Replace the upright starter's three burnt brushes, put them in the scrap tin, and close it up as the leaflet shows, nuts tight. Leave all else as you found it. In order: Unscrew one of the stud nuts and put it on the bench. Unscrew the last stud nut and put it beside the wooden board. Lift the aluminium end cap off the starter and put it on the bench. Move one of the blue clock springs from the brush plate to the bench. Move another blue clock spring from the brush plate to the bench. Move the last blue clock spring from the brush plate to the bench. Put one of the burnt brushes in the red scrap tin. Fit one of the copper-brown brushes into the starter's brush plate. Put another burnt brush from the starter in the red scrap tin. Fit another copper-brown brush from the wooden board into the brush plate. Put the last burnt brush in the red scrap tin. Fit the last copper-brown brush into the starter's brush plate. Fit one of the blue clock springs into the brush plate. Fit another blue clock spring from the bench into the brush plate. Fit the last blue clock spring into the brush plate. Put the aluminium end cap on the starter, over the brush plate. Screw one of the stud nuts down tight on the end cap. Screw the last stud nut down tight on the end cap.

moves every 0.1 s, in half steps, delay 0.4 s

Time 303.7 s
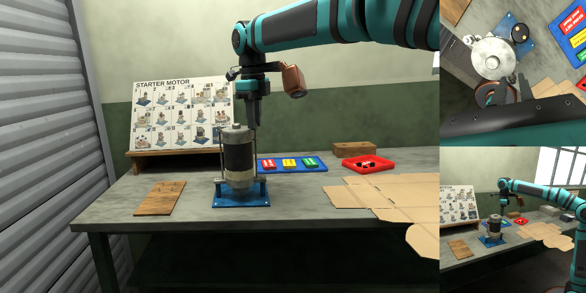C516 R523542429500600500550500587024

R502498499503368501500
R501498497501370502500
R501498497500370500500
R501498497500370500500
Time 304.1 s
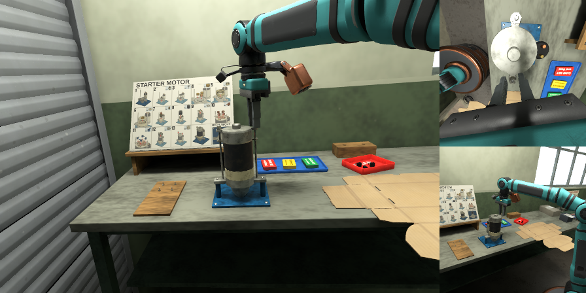C516 R523542429500600499471501596024

R501496497502368499500
R501496497501368502500
R502498499501368502500
R502498499501368502500
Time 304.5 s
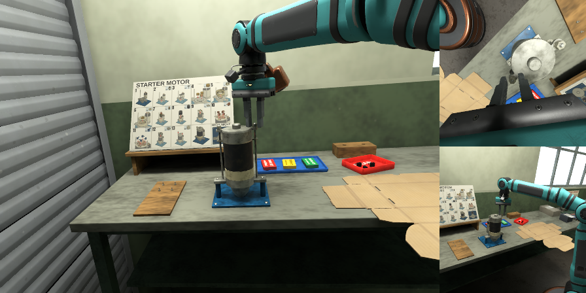C516 R523542429500600499411500545024

R502498499500368500500
R501498497500368500500
R501498497500370500500
R501498497500370500500
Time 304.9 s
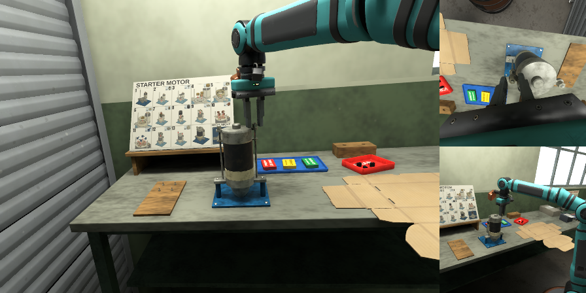C516 R523542429500600500406500465024

R501496497500368500500
R500498500498368501500
R500498500498368501500
R502498499498370501500
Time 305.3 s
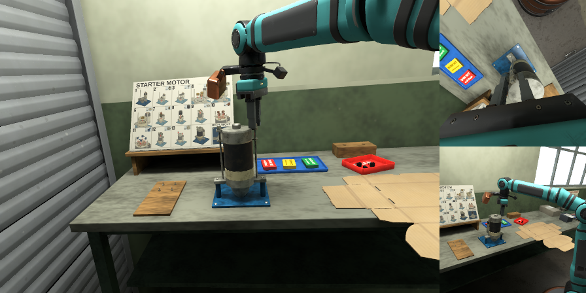C516 R523542429500600500461500408024

R501498497500368500500
R501498497500370500476
R501498497500424500500
R502498499500512500500
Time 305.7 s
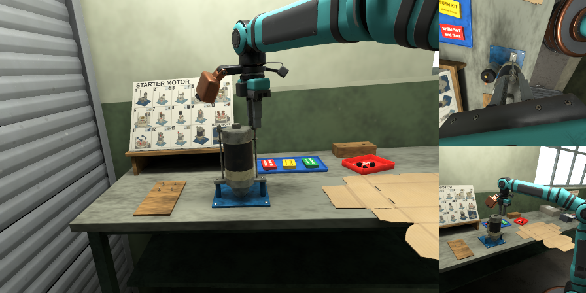C516 R523542429500600500540500408024

R502498499500588500500
R502498499500624500500
R499498498500630500500
R499498498500630500500
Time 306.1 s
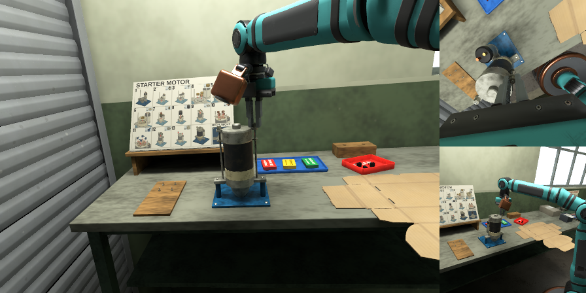C516 R523542429500600500592500460011

R499498498500630500500
R500498500500630500500
R502498499502630499500
R502498499502630499500
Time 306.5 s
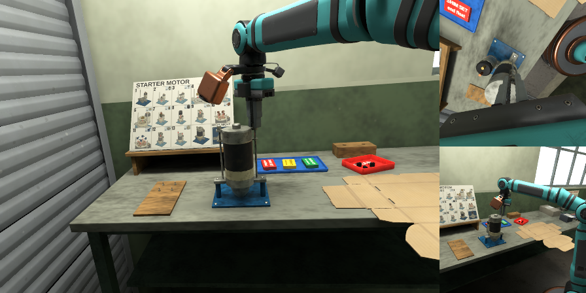C516 R523542429500600500551500414011

R500498500502630499500
R499498498502630499500
R499498498502630499500
R500498500502630499500
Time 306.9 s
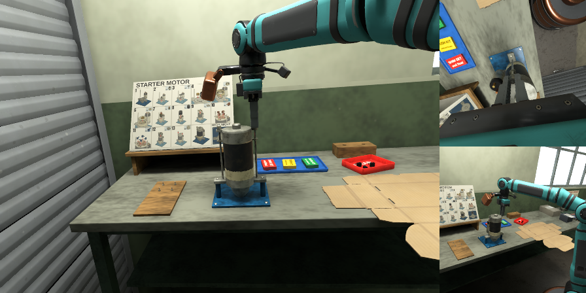C516 R523542429500600499465499406011

R500498500502630499500
R502498499502630499500
R502498499500632500500
R502498499500632500500
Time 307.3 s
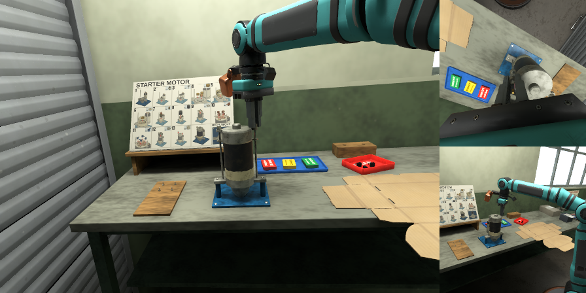C516 R523542429500600500408500460011

R500498500500604500500
R499498498502560499500
hold
hold
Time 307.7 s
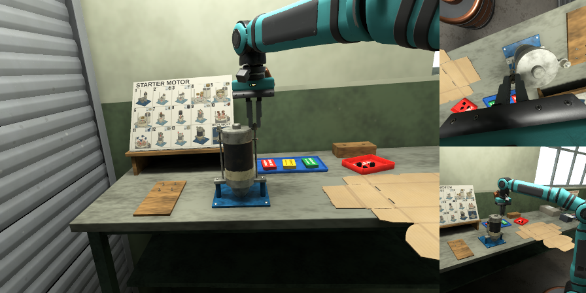C516 R523542429500600500408500539011

R500498500500500500500
hold
hold
R502498499500526500500
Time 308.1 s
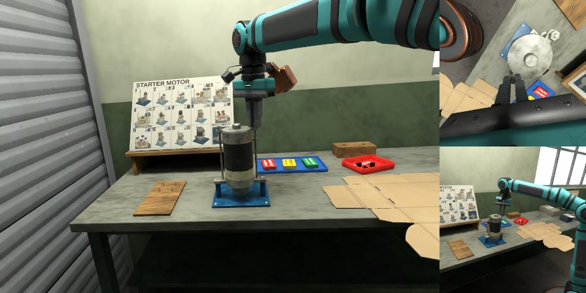C516 R523542429500600500427500569011

R499498498500566500500
R499498498500602500500
R499498498500616500500
R500498500500620500500
R502498499500622500500
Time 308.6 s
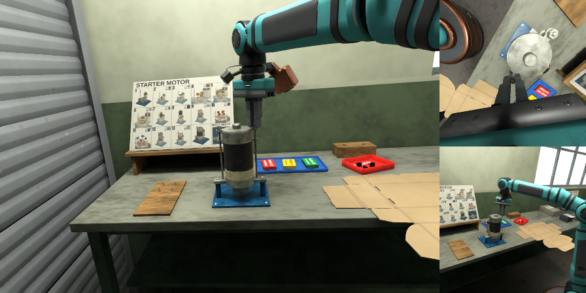C516 R523542429500600500438500579011

R502498499500622500500
R500498500500622500500
R499498498500596500500
R499498498500556500500
